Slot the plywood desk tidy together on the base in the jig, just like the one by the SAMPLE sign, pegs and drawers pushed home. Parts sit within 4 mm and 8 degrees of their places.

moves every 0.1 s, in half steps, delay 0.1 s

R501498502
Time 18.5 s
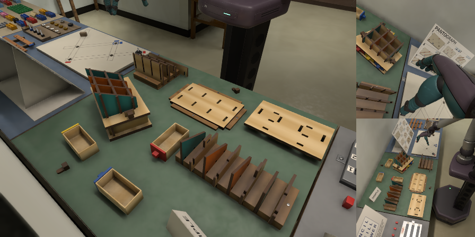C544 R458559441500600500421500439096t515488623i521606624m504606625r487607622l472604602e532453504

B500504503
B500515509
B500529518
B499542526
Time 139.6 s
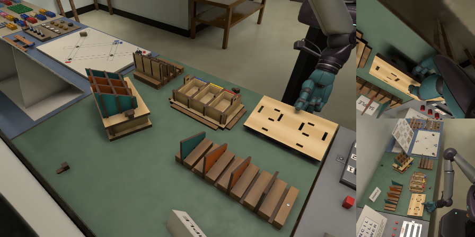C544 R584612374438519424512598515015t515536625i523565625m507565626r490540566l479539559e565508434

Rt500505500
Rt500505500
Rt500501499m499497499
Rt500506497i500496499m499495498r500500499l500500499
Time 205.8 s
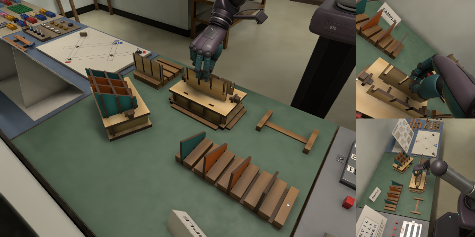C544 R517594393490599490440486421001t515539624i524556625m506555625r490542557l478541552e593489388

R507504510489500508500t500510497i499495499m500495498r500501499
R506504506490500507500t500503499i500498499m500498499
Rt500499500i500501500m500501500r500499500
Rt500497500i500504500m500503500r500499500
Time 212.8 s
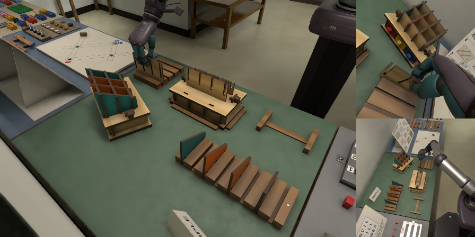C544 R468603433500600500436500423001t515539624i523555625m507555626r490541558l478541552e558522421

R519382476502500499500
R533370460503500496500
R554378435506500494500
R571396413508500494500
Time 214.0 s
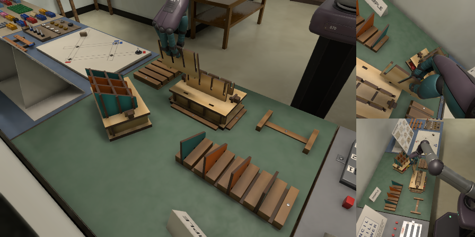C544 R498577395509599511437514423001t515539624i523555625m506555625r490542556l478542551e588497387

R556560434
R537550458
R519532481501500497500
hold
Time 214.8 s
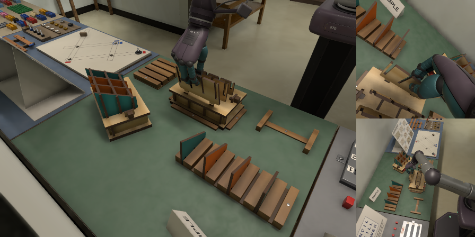C544 R509589382513598515438520424001t515539624i523555625m506555625r490542556l478542551e596501377

hold
hold
hold
R500500504
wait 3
R501498502
hold
hold
R501502502502496504500
R503508501504492503500
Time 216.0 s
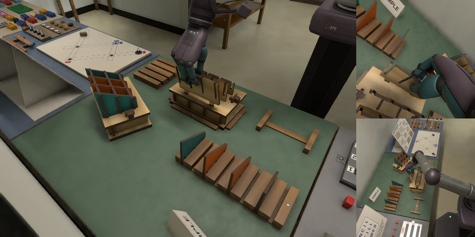C544 R509589382513598515438520424001t515539624i523555625m506555625r490542556l478542551e596501378

R503512501504492503500
R501512502
R497508504
R496504505
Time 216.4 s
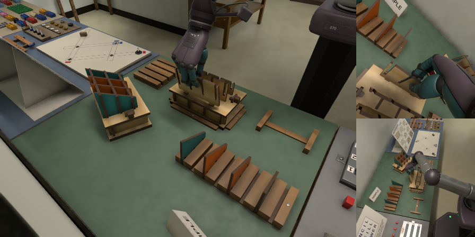C544 R509591382511598517441521422001t515539624i523555625m506555625r490542556l478542551e596502377

R496500505
R496498505t500513495i499495498r499501500
R498500501
R500500496
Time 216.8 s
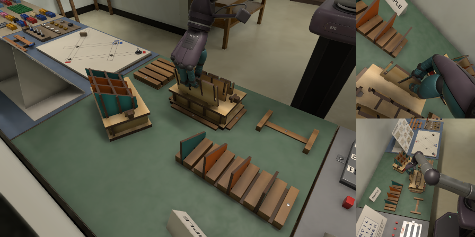C544 R508592382511598518441521422001t515539624i523555625m506555625r490542556l478542551e595502377

R500500491
R497500490498500501500
R501500497494500506500
R506498508488500511500
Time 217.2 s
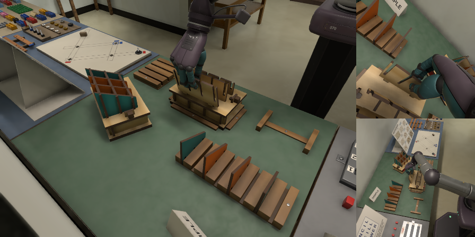C544 R508592381511598518441521422001t515539624i523556625m506555625r490543556l478542551e595503377

R517498520478500518500t500513496m499491495
R524498528473500521500
R520500526478500518500
hold
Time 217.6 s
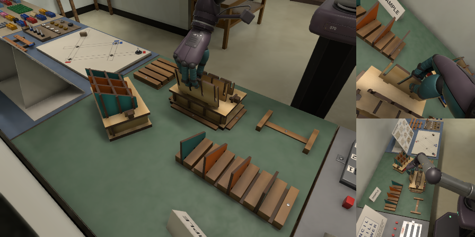C544 R509592383504600508440509421001t514539624i523556625m506555625r490543556l478542551e596498379

hold
hold
R501498502
hold
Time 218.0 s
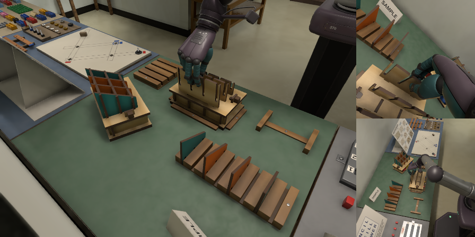C544 R511592384499600503439501420001t514539624i523556625m506555625r490543556l478542551e596496381

hold
R503500505497500504500
R506502508492500506500
R507504510489500510500
R507506510489500510500t500510497i500496499m500494497
Rt500503499i500499500m500498499
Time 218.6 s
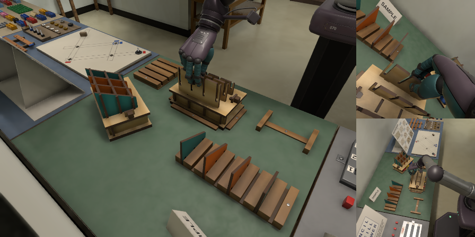C544 R511592385496600500439497420001t514539624i523556625m506555625r490543556l478542551e596495381

R503502505t500499500i500501500m500501500
Rt500497500i500503500m500503500
Rt500496500i500504500m500504500
hold
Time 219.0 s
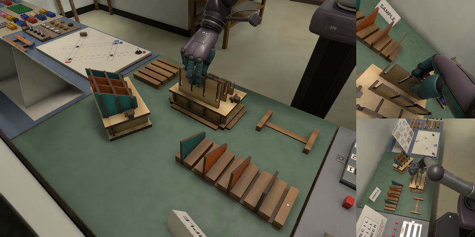C544 R511593386493600497440493421005t514537625i524557625m506557625r490543556l478542551e596495382

Rt500497500i500501500r500499502l500499502
Rm500501500r501497504l500499503
Rr500498506l501497504
Rr500499503l501499505
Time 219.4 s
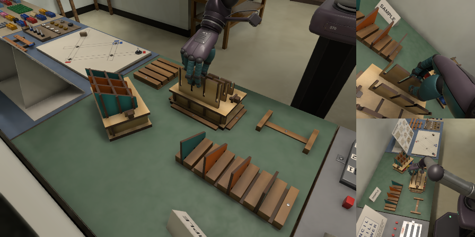C544 R511593386493600497440493421011t514533625i524560625m506560625r490541558l478541553e596495382

Ri500501500r500500502
Rr500500502l500500503
hold
Rt501500500r500500502l500500502
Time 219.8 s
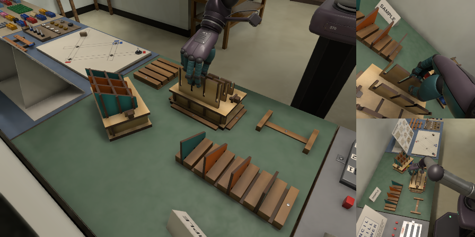C544 R511593386493600497440493421012t514533625i524560625m506560625r490540563l478539558e596495382

Rr500500502
R503496501r500500502
R503482501r500500502
R503464501
R503446501500498500500
R504438498500496500500
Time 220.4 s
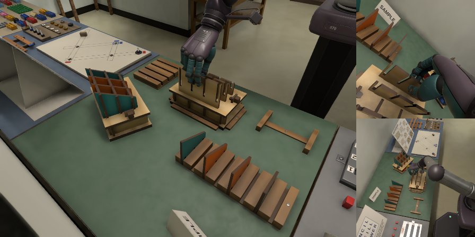C544 R511591385493600497440493421012t515533625i524561625m506560625r490540566l478539560e596493382

R511444478500484500500
R521456450501470502500
R536474413505450504500
R549488386506434508500e526504477
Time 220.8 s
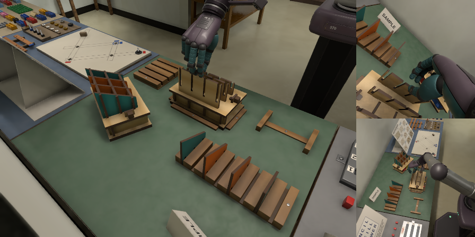C544 R513582383493600496445493417012t515533625i524561625m506560625r490540566l478539560e600488384

R558500365506422508500e523516470
R564508355507416510500
R565516353506414511500
R565522353504414512500
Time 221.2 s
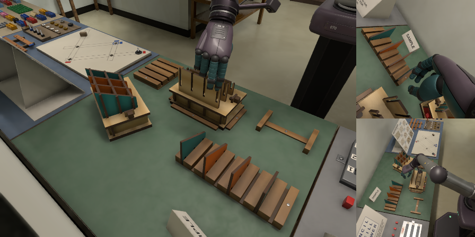C544 R521581363490599497481495402012t515533625i524561625m506560625r490540566l478539560e604490380

R565528353501414511500
R563532354499414512500
R564536355498414510500
R561542359497416511500
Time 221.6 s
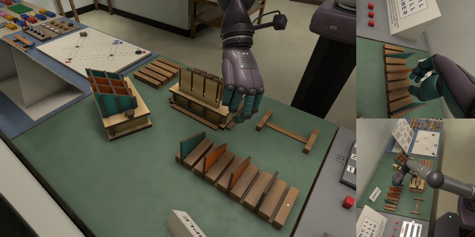C544 R530586339486599494529498404012t515533625i524561625m506560625r490540566l478539560e605496375

R558546370496422509500
R549548388496432509500
R538546417497448506500
R526542446496466505500
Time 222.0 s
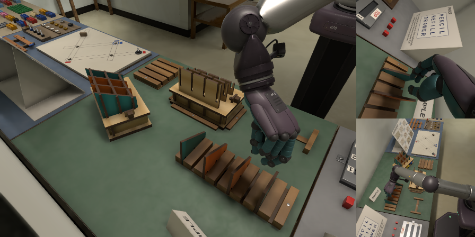C544 R540593317485598486567500426012t515533625i524561625m506560625r490540566l478539560e602508370

R515528472496482502500
hold
hold
hold
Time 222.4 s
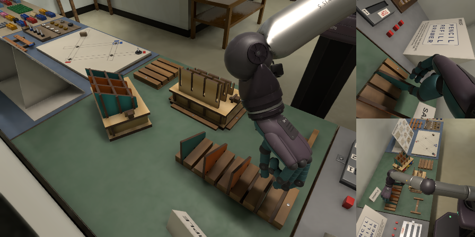C544 R543598310485597482578500437012t515533625i524561625m506560625r490540566l478539560e600515369

hold
R499516503
R499530503
R499542503
